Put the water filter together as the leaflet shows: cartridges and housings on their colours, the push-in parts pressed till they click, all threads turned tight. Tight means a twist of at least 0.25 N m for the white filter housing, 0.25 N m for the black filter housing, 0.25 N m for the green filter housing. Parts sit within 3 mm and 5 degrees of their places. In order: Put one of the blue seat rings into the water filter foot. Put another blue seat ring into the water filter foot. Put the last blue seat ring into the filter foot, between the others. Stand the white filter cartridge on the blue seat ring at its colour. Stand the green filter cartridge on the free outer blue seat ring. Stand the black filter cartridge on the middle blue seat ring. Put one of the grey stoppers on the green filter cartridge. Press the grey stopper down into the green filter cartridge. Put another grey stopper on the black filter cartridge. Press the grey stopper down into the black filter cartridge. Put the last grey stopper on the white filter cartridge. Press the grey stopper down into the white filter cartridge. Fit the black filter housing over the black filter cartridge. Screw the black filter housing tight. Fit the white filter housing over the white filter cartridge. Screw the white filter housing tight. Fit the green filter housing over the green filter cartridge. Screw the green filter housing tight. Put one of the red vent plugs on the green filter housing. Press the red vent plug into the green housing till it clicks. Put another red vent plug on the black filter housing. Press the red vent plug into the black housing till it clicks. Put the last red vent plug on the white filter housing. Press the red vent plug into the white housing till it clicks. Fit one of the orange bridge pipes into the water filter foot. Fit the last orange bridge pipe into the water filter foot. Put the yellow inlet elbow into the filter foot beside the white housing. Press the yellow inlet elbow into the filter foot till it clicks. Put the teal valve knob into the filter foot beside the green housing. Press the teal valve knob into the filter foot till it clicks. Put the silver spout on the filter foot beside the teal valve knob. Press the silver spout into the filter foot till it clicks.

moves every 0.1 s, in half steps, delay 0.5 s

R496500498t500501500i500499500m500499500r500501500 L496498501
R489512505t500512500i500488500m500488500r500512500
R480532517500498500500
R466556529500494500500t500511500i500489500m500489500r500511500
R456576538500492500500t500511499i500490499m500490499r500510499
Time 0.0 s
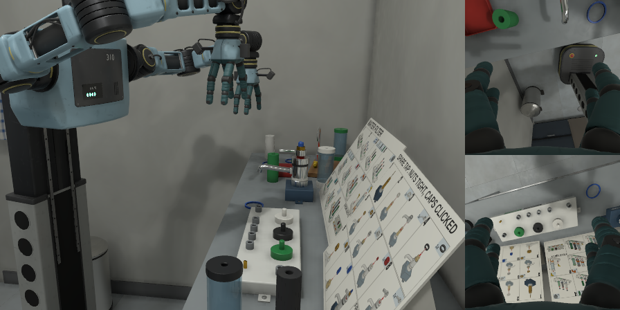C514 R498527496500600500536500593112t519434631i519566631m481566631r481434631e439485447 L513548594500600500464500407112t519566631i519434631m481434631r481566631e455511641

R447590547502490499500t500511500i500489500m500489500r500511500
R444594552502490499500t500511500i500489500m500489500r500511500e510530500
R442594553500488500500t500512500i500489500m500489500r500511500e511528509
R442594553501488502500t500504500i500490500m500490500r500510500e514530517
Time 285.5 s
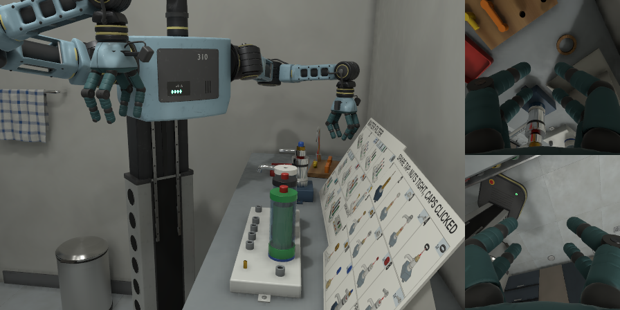C514 R445530445500600500455500411056t519464631i519536631m481536631r481464631e373498459 L598573603499600499567500425027t519521631i519479631m481479631r481521631e534521645

L552568591e545508478
L540568570503498498500
L525560546
L512538524
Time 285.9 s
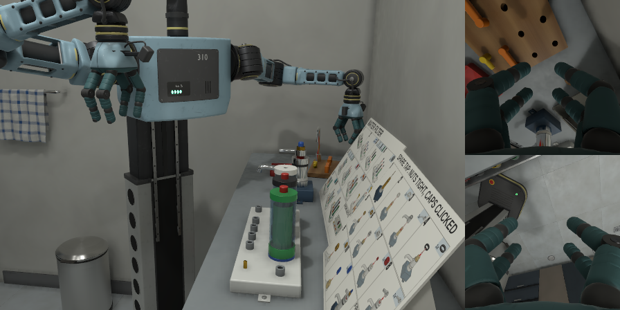C514 R445530445500600500455500411056t519464631i519536631m481536631r481464631e373498459 L609580622498600499567500426027t519521631i519479631m481479631r481521631e537521644

hold
L498504504
hold
hold
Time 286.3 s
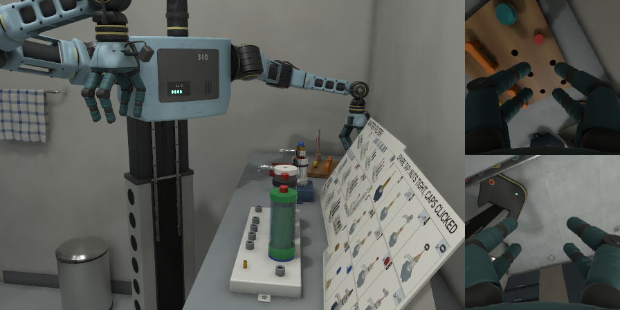C514 R445530445500600500455500411056t519464631i519536631m481536631r481464631e373498459 L619592637499600499568500427027t519521631i519479631m481479631r481521631e544523641

hold
hold
hold
L497498500
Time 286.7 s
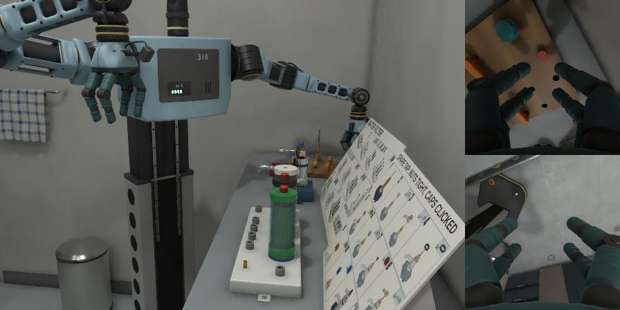C514 R445530445500600500455500411056t519464631i519536631m481536631r481464631e373498459 L620597640500600500569500427027t519521631i519479631m481479631r481521631e546523639

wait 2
L494516499
L494534499
L494548499
L497550500e507518490
L497544500
L497532500
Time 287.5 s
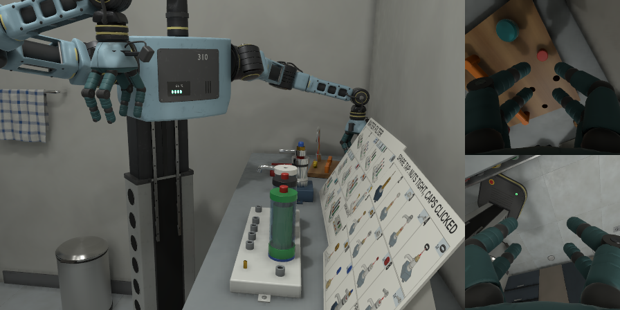C514 R445530445500600500455500411056t519464631i519536631m481536631r481464631e373498459 L620598640500600500569500427027t519521631i519479631m481479631r481521631e546523639

L497518500
L498506501
hold
hold
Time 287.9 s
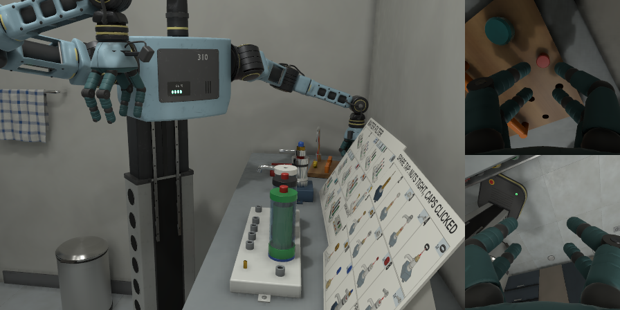C514 R445530445500600500455500411056t519464631i519536631m481536631r481464631e373498459 L620607640499600500569500427027t519521631i519479631m481479631r481521631e548526637

hold
Lt500494500i500504501m500505500r500495500
L498498501499498498500
Lt500494500i500504500m500505500
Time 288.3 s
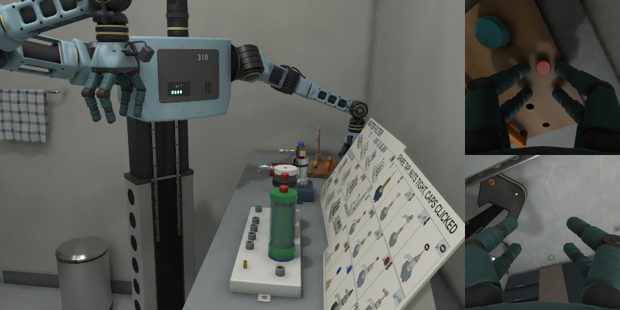C514 R445530445500600500455500411056t519464631i519536631m481536631r481464631e373498459 L620609640500600500569500427027t519521631i519479631m481479631r481521631e549527637

Lt500494500i500505500m500505500r500495500
L497500500500500500500t500494500i500506500m500505500r500495500
Lt500499500i500501500m500505500r500495500
Lt500497499i500503499m500502500r500499500
L498496501t500494497i500509496m500506497r500495497
L498486501t500490496i500515494m500510495r500490495
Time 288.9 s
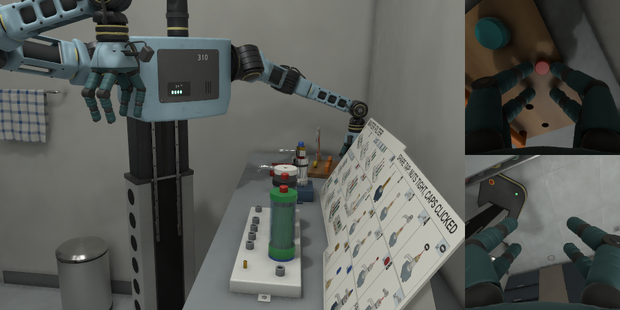C514 R445530445499600500455500411056t519464631i519536631m481536631r481464631e373498459 L620609640500600499569499428017t519515631i519482631m481484631r481516631e548527637

L497470500t500489495i500517493m500512494r500488494
L494452495
L490436485500498500500
L476422463500496500500t500490496r500494497e461484525
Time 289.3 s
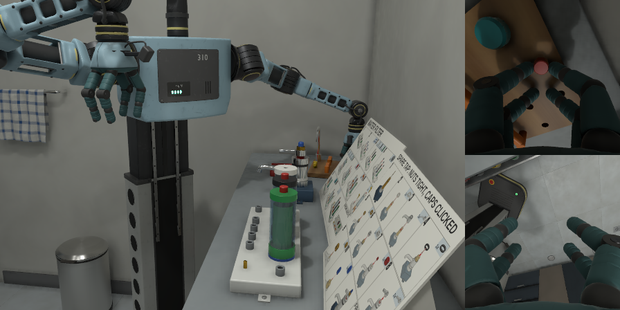C514 R445530445500600500455500411056t519464631i519536631m481536631r481464631e373498459 L620609640500600500569500428015t519514632i519483632m481489631r481512631e548527637

L462414439500494500500e454486528
L449414418500492500500e448490527
L441422407500492500500e456490521
L436432399498490501500e464494515
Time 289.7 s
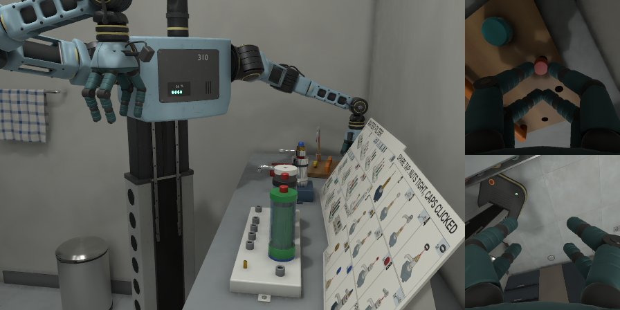C514 R445530445499600500455500411056t519464631i519536631m481536631r481464631e373498459 L620604640500600499569499428012t519512631i519484631m481494628r481506628e546524639

L435440394500490503500e474494511
L433448391500490503500e485498506
L433452388500492503500e497498502
L431456389498492501500e502502499
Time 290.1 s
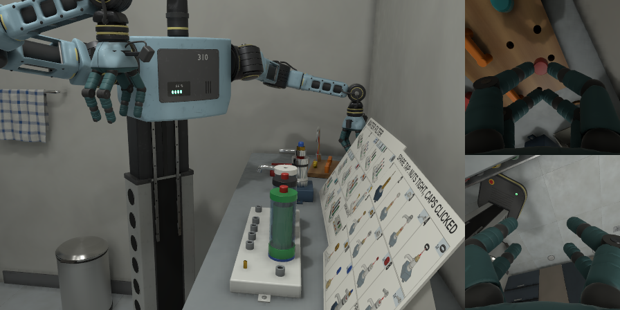C514 R445530445499600500455500411056t519464631i519536631m481536631r481464631e373498459 L614591631501600500571499430012t519512631i519484631m481494628r481507628e539522643

L430458388497492502500e514500495
L430460388497490502500e525500490
L432462386497490502500e538496485
L432464386498490501500e549494480
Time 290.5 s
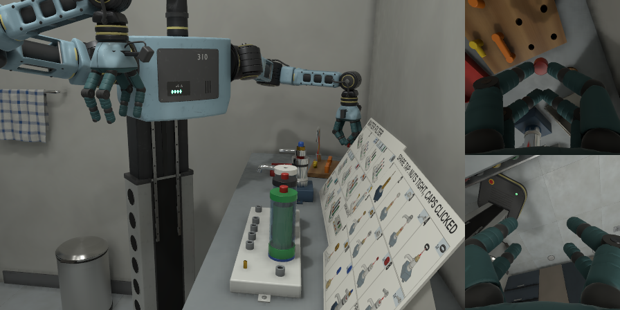C514 R445530445499600500455500411056t519464631i519536631m481536631r481464631e373498459 L602578610501600501576500435012t519512631i519484631m481494628r481507628e534521646

L431468385498492501500e564490469
L430470383500492503500e577484463
L430472383500492503500e587480450
L429472386498490501500e591474438
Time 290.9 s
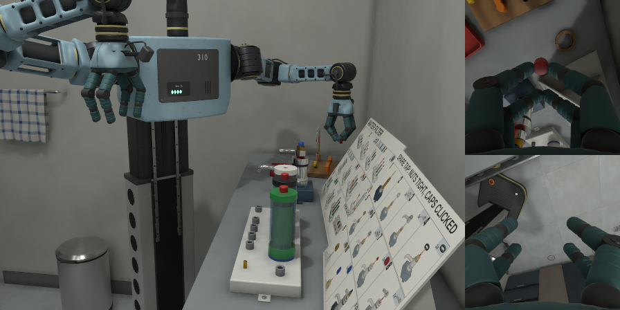C514 R445530445499600500455500411056t519464631i519536631m481536631r481464631e373498459 L589571590501600500579499439012t519512631i519484631m481494628r481507628e537521644

L429474386498490501500e595466423
L428476384498490501500
L428478384497492502500
L427480383497492502500
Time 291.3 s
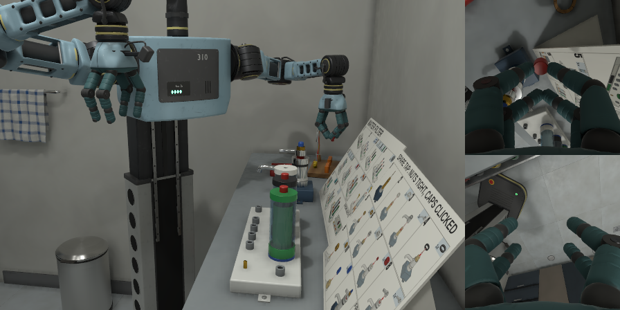C514 R445530445499600500455500411056t519464631i519536631m481536631r481464631e373498459 L577565569501600501583499444012t519512631i519484631m481494628r481507628e550518638

L428482384498492501500
L428486384498490501500e555442353
L427488383498490501500
L429492382498490501500
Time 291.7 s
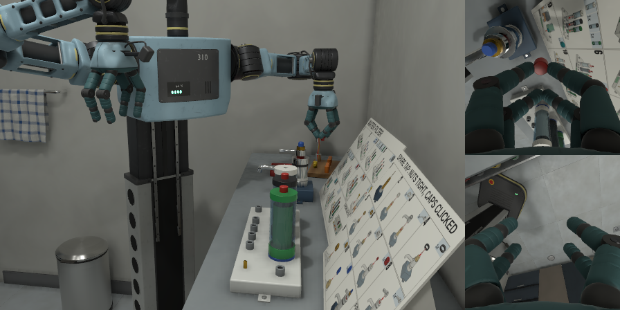C514 R445530445499600500455500411056t519464631i519536631m481536631r481464631e373498459 L565561548502600501586499449012t519512631i519484631m481494628r481507628e567511622

L427494383498492501500
L428502384497492502500
L430510388496492501500
L443522408496492501500
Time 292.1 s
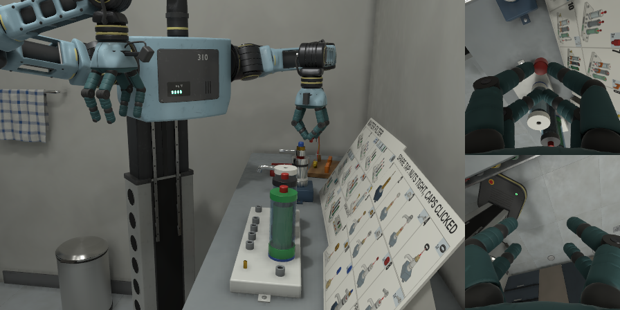C514 R445530445499600500455500411056t519464631i519536631m481536631r481464631e373498459 L554558530501600501588499453012t519512631i519484631m481494628r481507628e576504603

L457530432
L476524463
L490514485498498501500
hold
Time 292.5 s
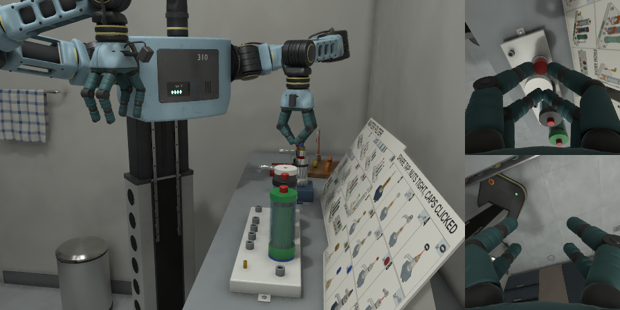C514 R445531445499600500455500411056t519464631i519536631m481536631r481464631e373498459 L541557509501600501590500457012t519512631i519484631m481494628r481507628e578496575

hold
hold
hold
hold
